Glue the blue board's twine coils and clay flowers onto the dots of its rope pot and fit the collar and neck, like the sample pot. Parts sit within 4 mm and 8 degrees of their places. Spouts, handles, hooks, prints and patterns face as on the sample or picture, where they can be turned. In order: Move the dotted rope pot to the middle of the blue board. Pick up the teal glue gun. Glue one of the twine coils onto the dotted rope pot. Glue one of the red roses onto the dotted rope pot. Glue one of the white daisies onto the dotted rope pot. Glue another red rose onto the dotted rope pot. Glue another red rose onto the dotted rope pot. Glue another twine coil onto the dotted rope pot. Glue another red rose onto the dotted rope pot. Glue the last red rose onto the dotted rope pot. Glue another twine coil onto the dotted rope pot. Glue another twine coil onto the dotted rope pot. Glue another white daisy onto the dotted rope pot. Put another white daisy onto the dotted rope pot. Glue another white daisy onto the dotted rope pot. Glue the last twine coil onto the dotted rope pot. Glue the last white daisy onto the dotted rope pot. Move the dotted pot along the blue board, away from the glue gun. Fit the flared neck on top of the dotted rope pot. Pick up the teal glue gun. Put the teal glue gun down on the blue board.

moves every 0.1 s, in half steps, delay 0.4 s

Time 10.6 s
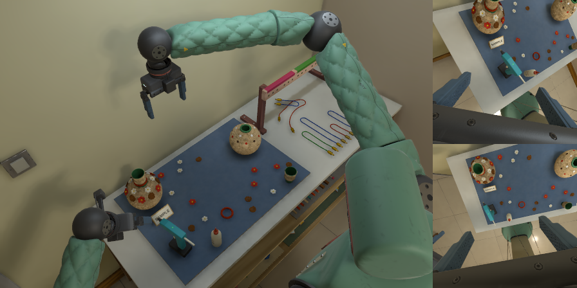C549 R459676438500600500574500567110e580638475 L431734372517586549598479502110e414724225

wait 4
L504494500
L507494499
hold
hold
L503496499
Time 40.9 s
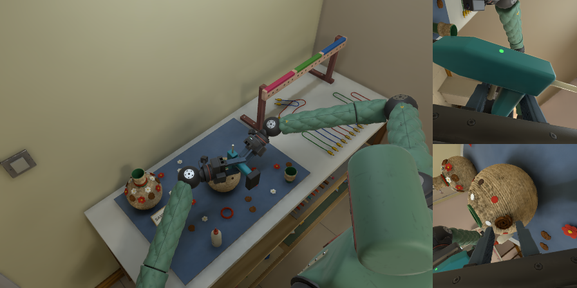C549 R518797476432551447549585518036e674729483 L522758445596499526500400498046e436785311

R530498490490506466508
R528506485490506466500
R526512479490506466500
R523516476490506466500
R519518476489504463500
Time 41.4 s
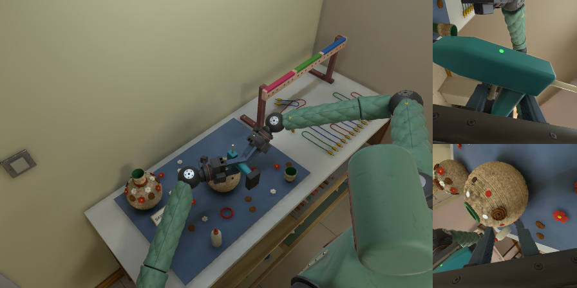C549 R524794476438558447561578513036e677723484 L522758445596499526500400498046e436785311

R516520477489504463500
R516522477489506463500e458494517
R515526479491506464500
R513526479490506466500
R511528483490506466500 L504492504
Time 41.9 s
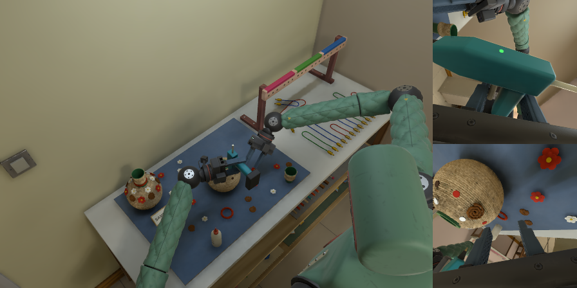C549 R530798472455569444582557503044e674719486 L522758445596499526500400498046e436785311

R509530487490506466500 L511488519498500499500
R505530489490506466500 L521486539496500500500
R504530493491504469500 L529488559494500499500e518488572
R503524495493504474500 L526502555494498499500e520494564
R500516496495504479500 L519520534e521504538
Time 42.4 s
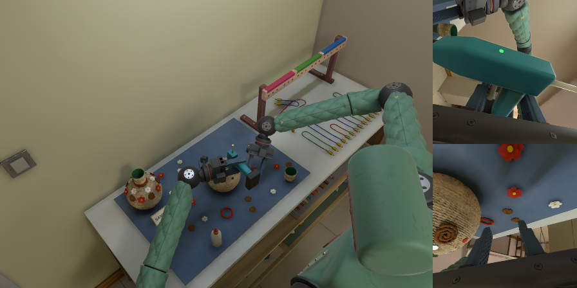C549 R534806467474575439596528494044e666719489 L522758446596499526500400498046e437785312

R501508494497502487500 L506524510498498499500
L501510498
hold
hold
L501498498
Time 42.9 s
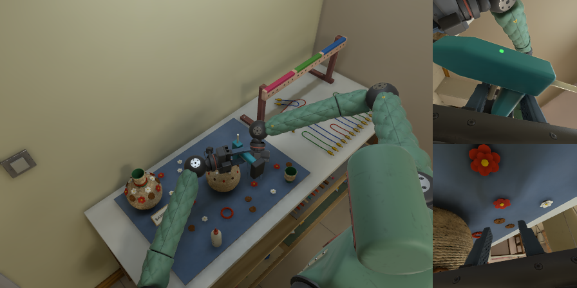C549 R535813466491574434599502488044e655721491 L527759458596500527499400503046e440784324

hold
R501498498
R501498498 L501496498
R501498498
hold
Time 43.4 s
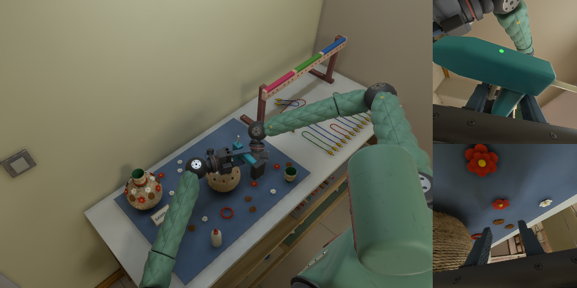C549 R535814466492574434599500488044e654721492 L528761458596500527499400503046e441785324

hold
R502528496 L500524496
R502554496500500500497 L500546496
R502554496 L499546497498502499500
R498530499502500501497e477514502 L498524499
L502508496500500500500
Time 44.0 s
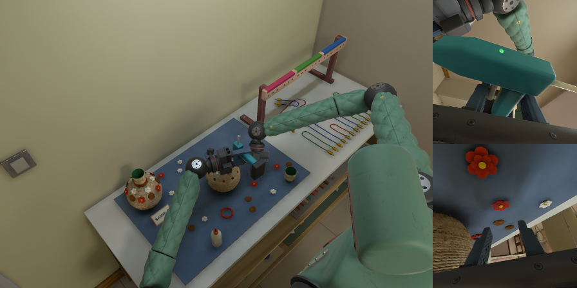C549 R535814466492574434599500488044e654721492 L528761459596500527499400503046e441785324

L503500495
R502496496
R502498496500500500497 L499496497500500500490
L501496498500500500490
R501498498500500500497 L501496498500500500490
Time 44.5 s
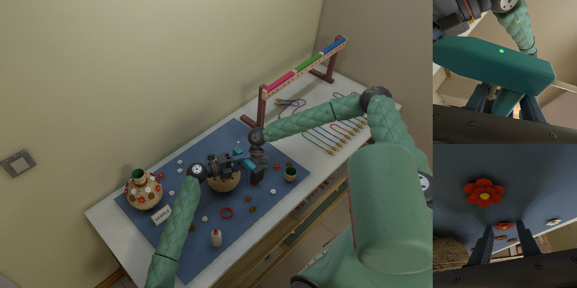C549 R535824466492574434599500488038e652725491 L528770459596500527499400503046e444788322

hold
R499496497501500498497
hold
R499494497500500500500 L499496497500500500510
R501484498501500503500 L499496497500500500504
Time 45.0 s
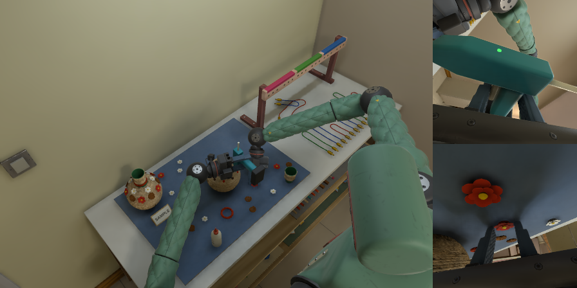C549 R535824466492574434599501488032e652725491 L528770459596500527499400503041e444788322

R501472498501502507500
R501464498504502515496
R500462500505504525509
R497458501506504532500 L500484496
R496454504506506537500 L497472492
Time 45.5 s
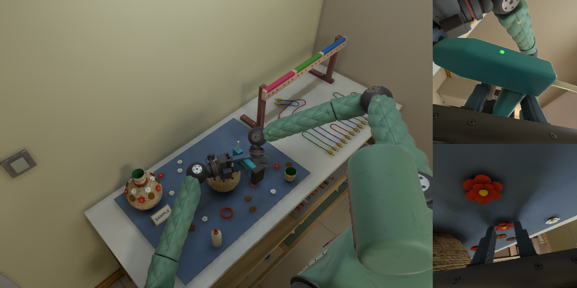C549 R535822466491574434599501488031e652724491 L528770459596500527499400503046e444788322

R494452508507506539500 L492458480e482484500
R494452508509506540509 L485454468e475482487
R492454507509506540509 L479458453e475486474
R491452509507506539509 L475468447e479490465
R491454509507506539509 L479478453
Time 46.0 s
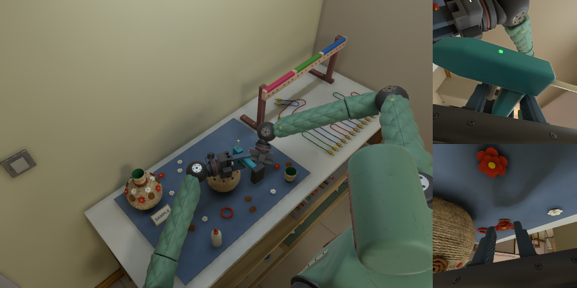C549 R534812467470573438595527485031e665722489 L527766458596500527499400503046e443788322

R488454510507506539509 L484484465
R486458506507506539509 L494492481
R480460504507506539509
R476468499508506538509
R473478491505504534509
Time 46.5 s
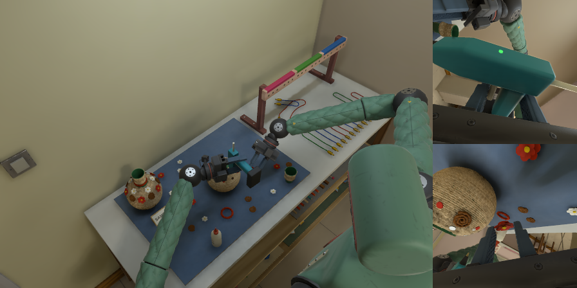C549 R532802470446563445581556484031e679721483 L523759448596500527499400503046e436784314

R475488487504502527509 L498496495
R481494488504502520509e489526499
R490498493502502510509
R498498495501502503509
R500498496500500500509 L501496498
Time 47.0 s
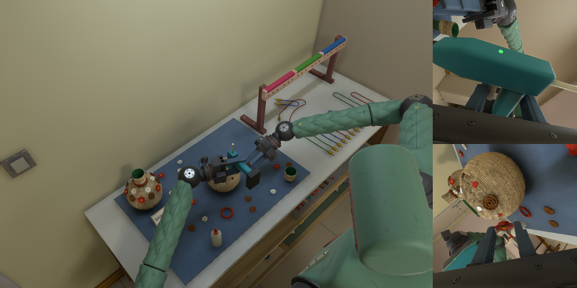C549 R527794470424543451556582485031e686726479 L522758446596500527499400503046e435784312

R502496496500500500509
R499498497500500500509
R501496498501500498509
R500496496501500498509
R500496496500500500509 L500496496
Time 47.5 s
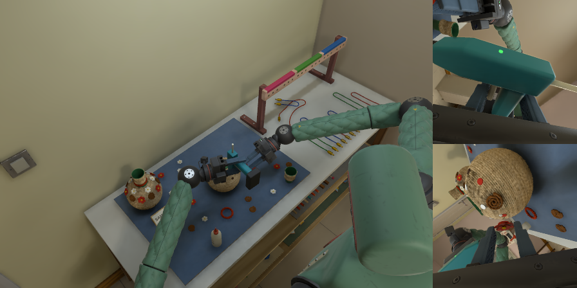C549 R525794470421539452550585486031e686728478 L522758446596500527499400503046e435784312

R500498496500500500509
R501498498500500500509 L500494496
R501496498502500501509
R499496497500500500509
R499496497500500500509
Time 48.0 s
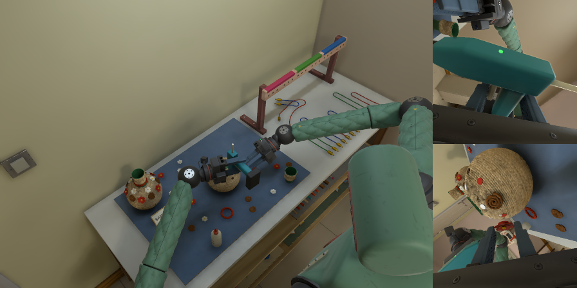C549 R525794469421539452551585486031e686728478 L522758446596500527499400503046e435784312

R499496497500500500509
R499498497500500500509
R500498496500500500509
R502496496500500500509
R501496498502500501509
R499496497502500501509
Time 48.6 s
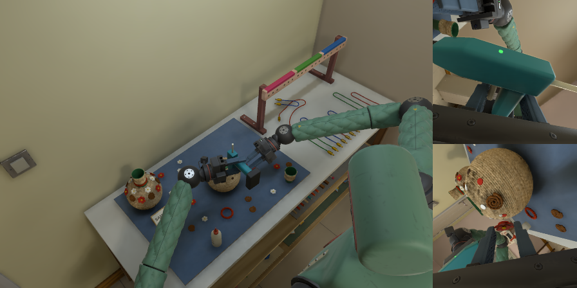C549 R525794470421539453551585486031e686728478 L522758446596500527499400503046e435784312

R499498497500500500509
R499496497500500500509
R499496497500500500509
R497498492500500500509
R481504475500500500509
R465510458500500500509
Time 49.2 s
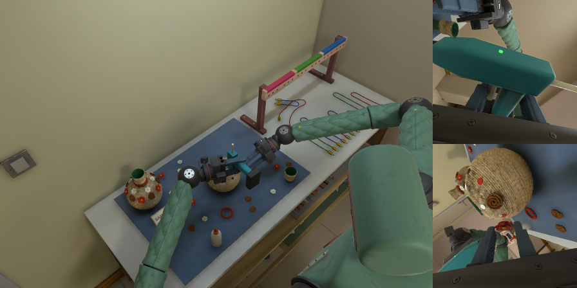C549 R525794470421539453550585486031e686729478 L522758446596500527499400503046e435784312

R463512466501500498509
R473510487501500498509
R483508503500500500509
R487506503502500501509
R493502501502500501509
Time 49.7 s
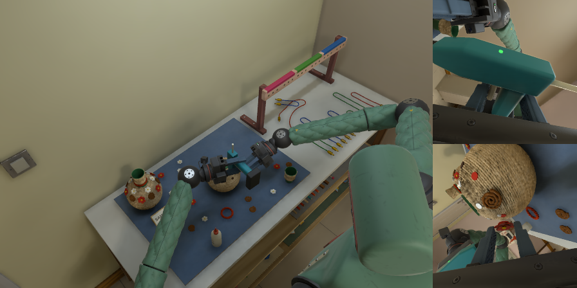C549 R520796464421539452550585486031e683731479 L522758446596500527499400503046e435784312

R496498498500500500510
R497498496500500500506
hold
hold
R500496500
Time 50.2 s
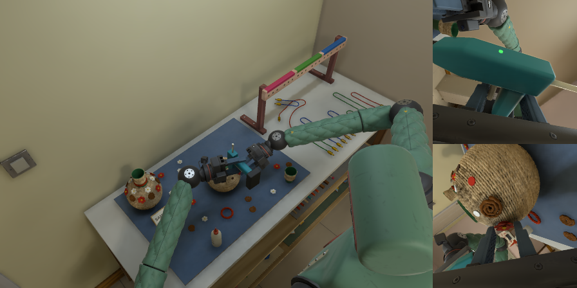C549 R517798465421539452550585486031e679733480 L522758446596500527499400503046e435784312

R501494498
R501492498
hold
hold
hold
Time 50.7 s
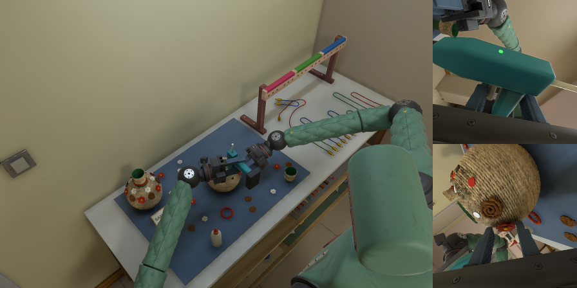C549 R516798465421539452551585486037e678733480 L522758446596500527499400503046e435784312

hold
hold
hold
hold
hold
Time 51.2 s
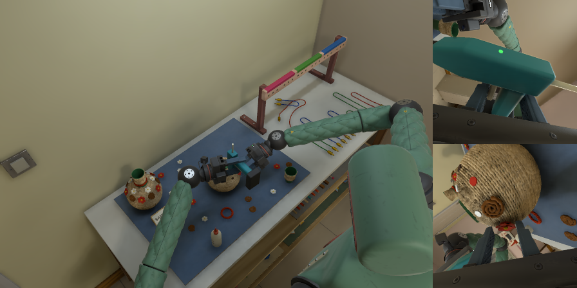C549 R517797465421539452550585486037e679733480 L522758446596500527499400503046e435784312

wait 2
R501498498
hold
R500498496
R500498496
R504496496
R512492495
R517488493
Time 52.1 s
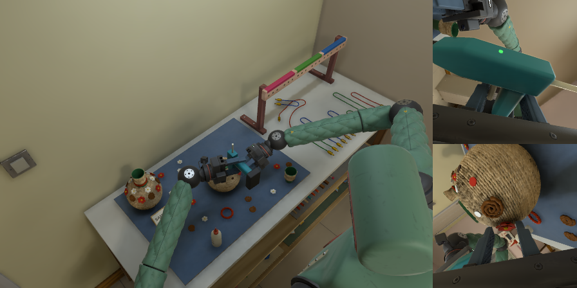C549 R517798465421539452550585486037e679733480 L522758446596500527499400503046e435784312

R518484491
R520484492500502496500
R521488493500504491500
R528488489502506483500e507458508
R536490487504506475500e505442512
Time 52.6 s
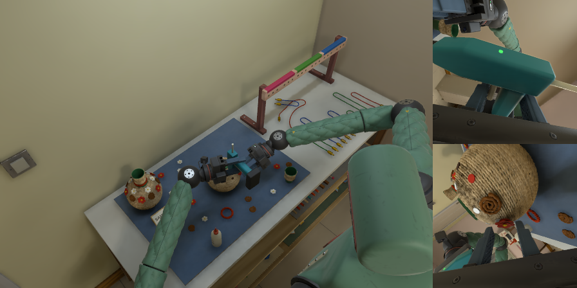C549 R519797464421539452551585486037e681732480 L522758446596500527499400503046e435784312

R542494488503508468500
R547502486503510463497
R550508485503512463500
R549510487503512463500
R547516486504510462500
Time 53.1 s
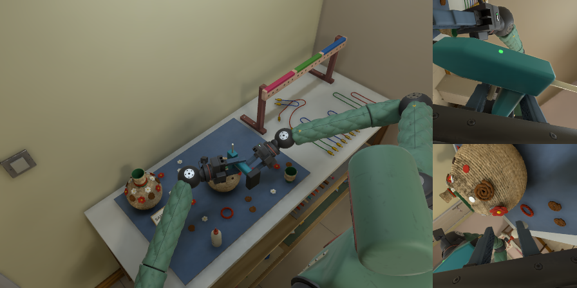C549 R525794462424548456559579485037e685723480 L522758446596500527499400503046e435784312

R547518488504510462500
R545522487504512462500
R544524488504512462500 L498496499
R543526486504512462503 L500490509
R541526489503512463500 L501482525498500499500
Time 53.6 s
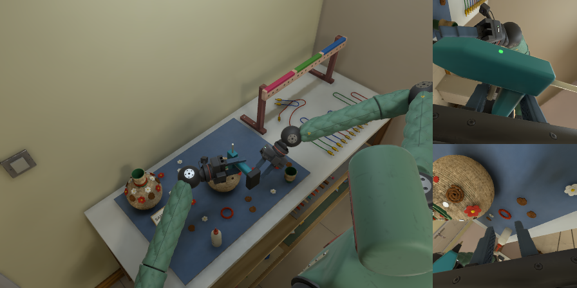C549 R538797460439571464579557480034e688711480 L522758446596500527499400503046e435784312

R538532490503512463500e464498518 L504474547
R534536490503510463497e451500522 L503468564498500499500
R524536492502510465500 L502470572496500498500
R517536493503510468500 L501478574
R510530494504508475500 L501502552496500498500
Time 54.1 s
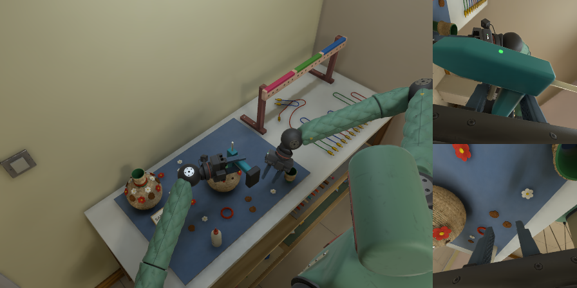C549 R549804457462588471591530472037e687709481 L522757448596500527499400504046e436783314

R507520495503504481500 L502516528
L499516506e506500514
R500500496502500496503 Le502496510
hold
R499498497500500500500 L502496496
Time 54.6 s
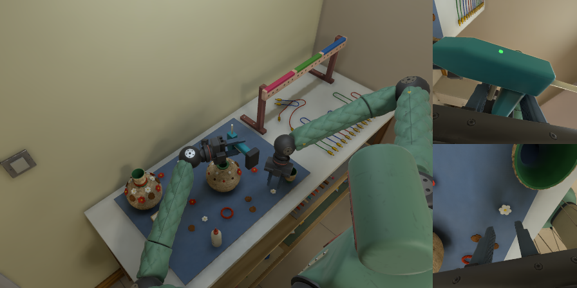C549 R555814456486596475593504464034e676710486 L522753466596500526498400506046e440780331

R501498498500500500497
hold
R499496497500500500500
R500496496
hold
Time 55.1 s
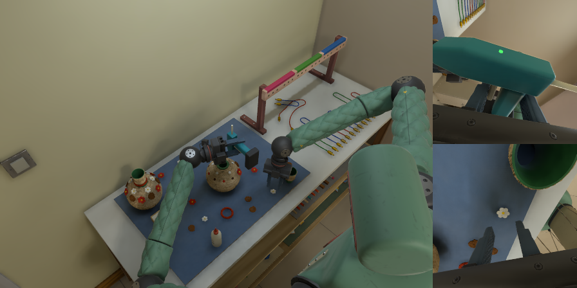C549 R555815456490597476593500463037e674710487 L522755467596500527498400507046e440780331

hold
hold
R501528498 L502522496
R501554498500500500497 L502546496
R502554496 L500548496
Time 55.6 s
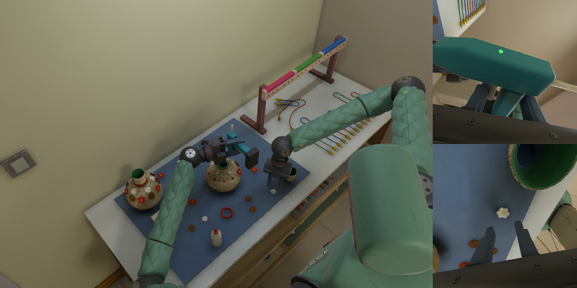C549 R555815456490597476593500463034e674710487 L522755467596500527498400507046e440780331

R499530497 L499524497
R499510497 L499508497499500502500
hold
hold
R501498498500500500497 L502496496500500500490
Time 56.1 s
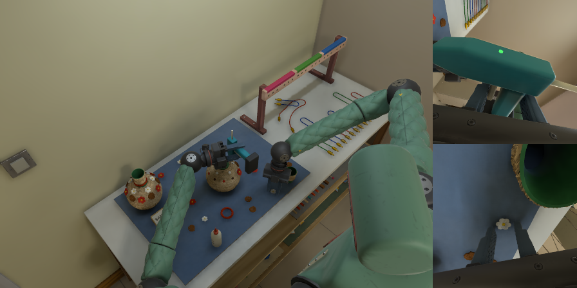C549 R555824456491597476593500463031e672714487 L522763467596500527498400507046e442783330

R501498498500500500496 L501496498500500500490
Re487498504 L501496498500500500490
R499496497500500500497 L499496497501500498490
R499496497 L500496496
R499496497500500500497
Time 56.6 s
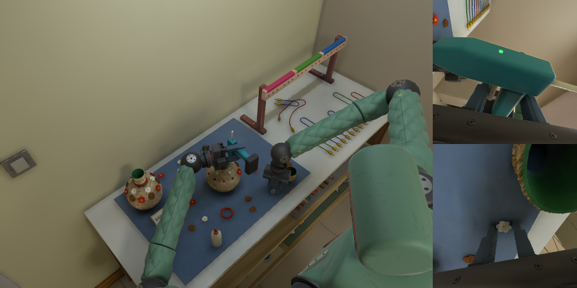C549 R555825456490597476593500463027e671714488 L522764467596501527499400507041e442783330

hold
hold
R499496497502500501496 L499496497500500500510
R498482499501500503509 L499496497500500500504
R495466502498502504500
R484444510495504511500
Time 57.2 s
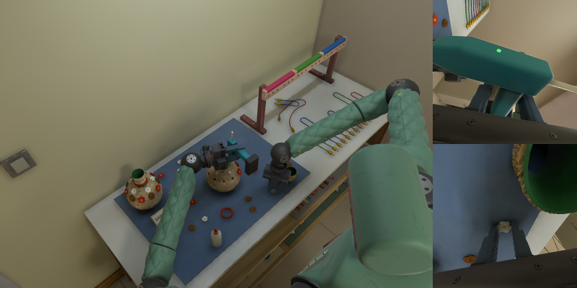C549 R555825456490596475593500463023e671714488 L522764467596500527498400507041e443783330

R470432521490504520500 L500494496
R454424533488506528509 L502482492
R440422544487506529509e510486498 L501470485
R431424548487506531509e496490503 L498466463
R426428550487506531509 L495470439
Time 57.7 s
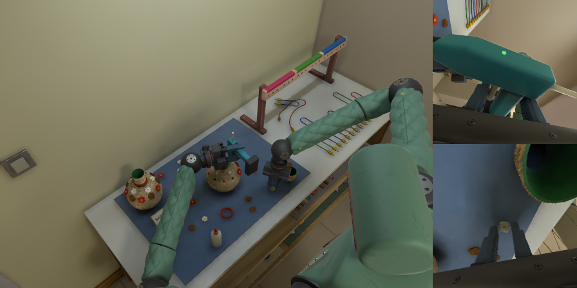C549 R553819457487596474592503462023e674712487 L522764467596500526498400507046e443783330

R423430551487508531509 L495480421e474500445
R422434548487508531509 L498490419
R423440542487508531509 L499498430
R426452532488506528509 L499500448
R436472517491506522509 L500498473
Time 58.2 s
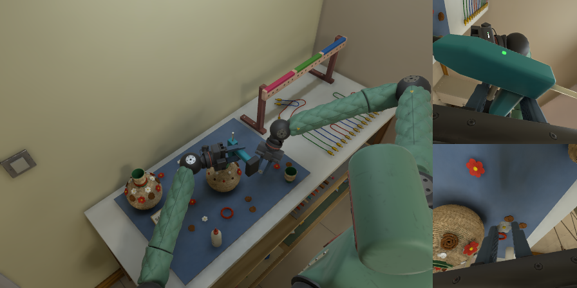C549 R538801469462585465587521456023e678709486 L522759460596500527498400507046e439782325

R450488502494504517509
R473498495496502509509
R491496496498502504509 L500496496
R500496496500500500509
R501496494500500500509
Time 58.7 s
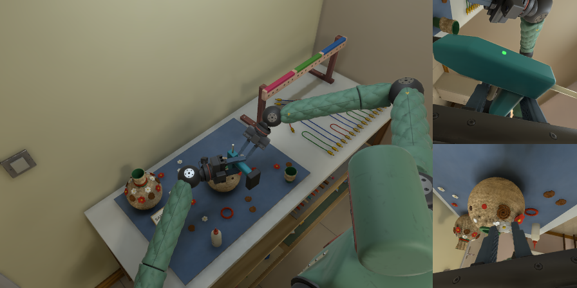C549 R519788478441569459577536448023e673712487 L522758446596500527498400507046e435783312

R500498496500500500509 L499496497500500500495
R499498497500500500509e487502504
R501498498501500498509e484500505
R501496498501500498509e487502504
R500496496502500501509e489504504 L500498496500500500503
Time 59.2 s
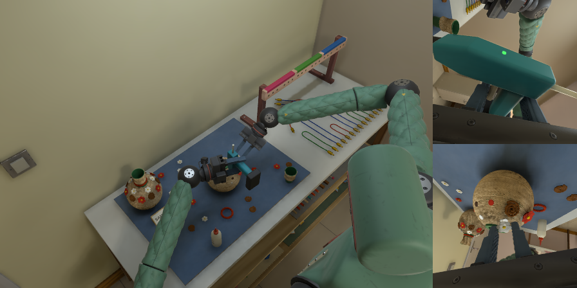C549 R516788478437566459575538446023e671714488 L522758446596500527498400507046e435783312

R500494496502500501509
R500496496500500500509
R501496498500500500509
R499498497500500500509
R499498497500500500509
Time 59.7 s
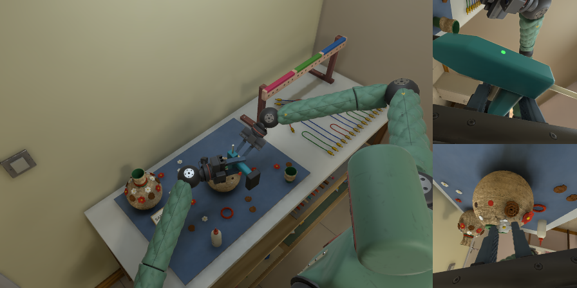C549 R516788478437566459575538446023e671713488 L522758446596500527498400507043e435783312

R499496497500500500509
R501496498500500500509
R501496498500500500509
R500496496500500500509
R500496496502500501509
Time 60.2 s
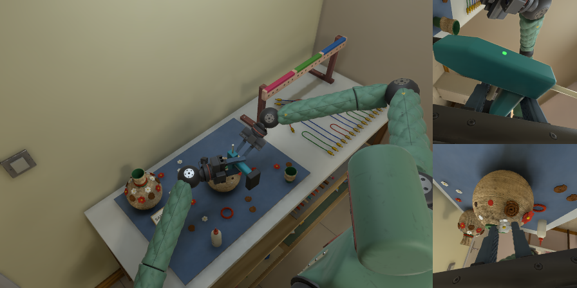C549 R516788478437566459575538446023e671713488 L522758446596500527498400507047e435783312

R499496497502500501509
R498498495500500500509
R487502482500500500509
R475508470501500498509
R474512471501500498509
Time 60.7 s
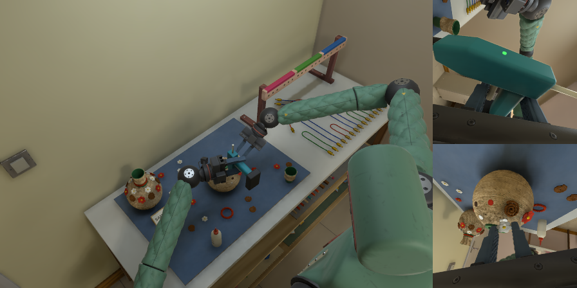C549 R516788478437566459575538446023e671713488 L522758446596500526498400507047e435783312

R483512485500500500509
R492508494500500500509
R497504496500500500509
R498500495500500500509
R500498496500500500510
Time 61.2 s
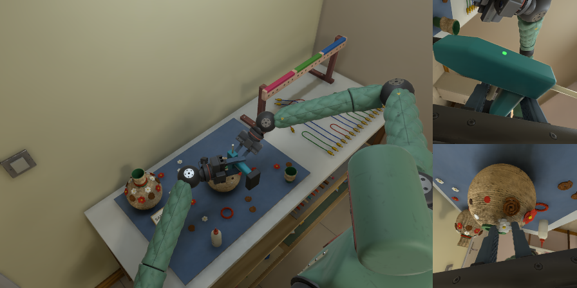C549 R512790474438566459576538446023e667714489 L521758446596500526498400507047e435783312

R499498497500500500507
R499498497
hold
hold
R504492497
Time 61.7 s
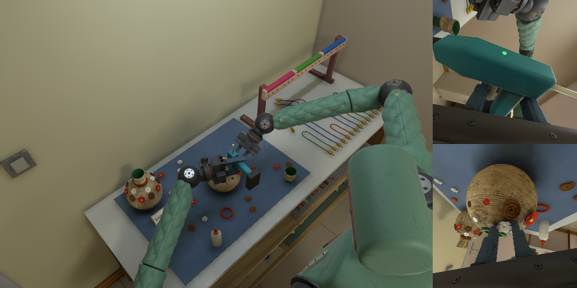C549 R511791474437566459575538446023e666716489 L522758446596500526498400507047e435783312

R505490498
R509484500
R513480502
R518476504502502496500
R525478508499504493500 L500496500
R537490516498510486500 L492494512
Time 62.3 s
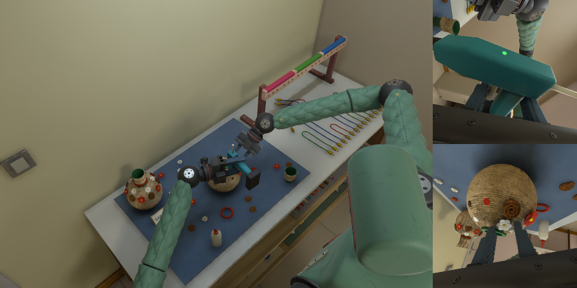C549 R511791474437566459575538446030e666715489 L522758446596500527498400507047e435783312

R551510523496514480500e515482496 L480492526498500499500
R558534527495518475500e513484497 L469488545
R558552531494520472514 L457486563496500498500
R555566530495522470500 L447484579495500497500e508472573
R549570527496522469500 L442488585494498499500e508468578
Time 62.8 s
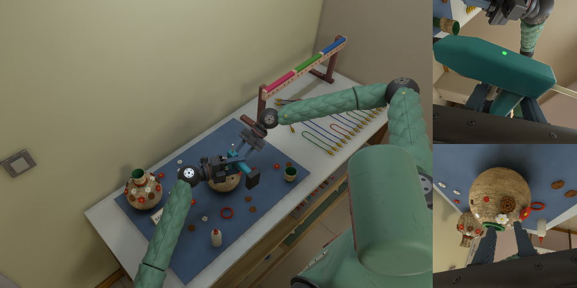C549 R517787476439569460575534443030e671712488 L521758447596500527498400507047e435783313

R539570520496520471500 L443494583496498500500e515472577
R528566512497518474500 L451506571496498498500e520480571
R517554506496514480500 L464516549496500498500
R509538500498510486500 L480524526
R504520497 L493518510
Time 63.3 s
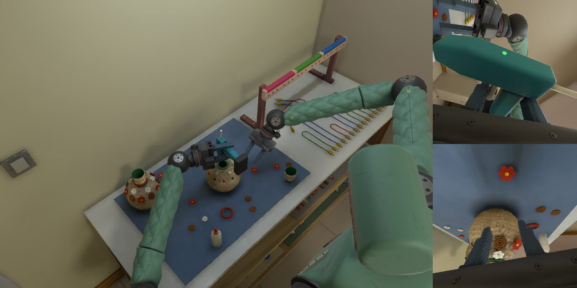C549 R531801484451580466569513429044e675709487 L509756464596500526497401511047e436778326

L500504500500498500500
hold
hold
hold
R499498497
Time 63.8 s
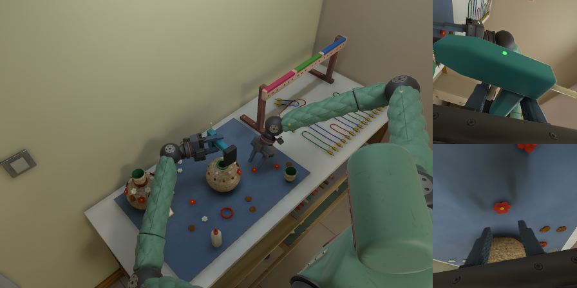C549 R535814487461586469562500422044e670711488 L501761477596500526496401513047e439775336

R502514496 L499510497
R502542496 L499534497
R502554496498502499497 L502546496498500499500
R500542496498502499496 L501536498
R501518498 L499516497
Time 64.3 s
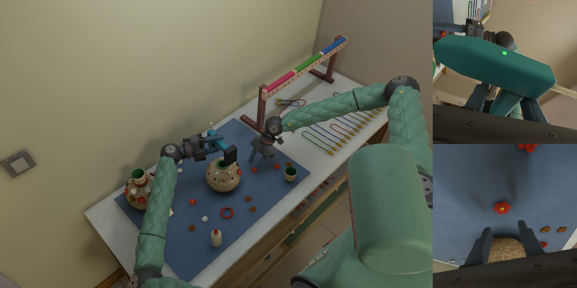C549 R535815487461587469562500422044e670711488 L501761477596500527496401513047e439776336

R502504496503500499497
hold
hold
R499498497500500500497 L500496496500500500495
hold
